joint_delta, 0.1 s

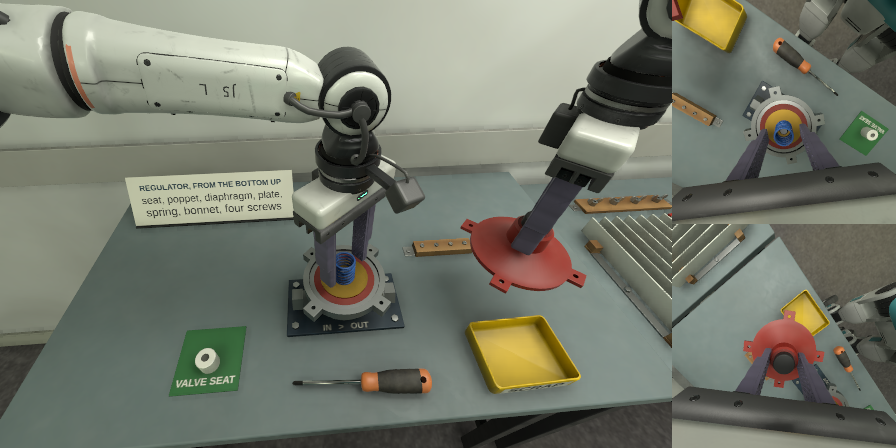R joints 98 56 -79 109 100 -105 5, 421 -264 197, 0 0 -100, -76 65 0, 47. L joints 107 10 -103 92 -74 80 -56, 422 -13 122, 0 0 -100, -71 71 0, 58. Torso joints 369. Base. Head 0 46. Camera 151 0 490, 70 0 -72, 0 -100 0

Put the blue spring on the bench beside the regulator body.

R501500500500501499500490 L497500498501497497501460 B500500500 E499500
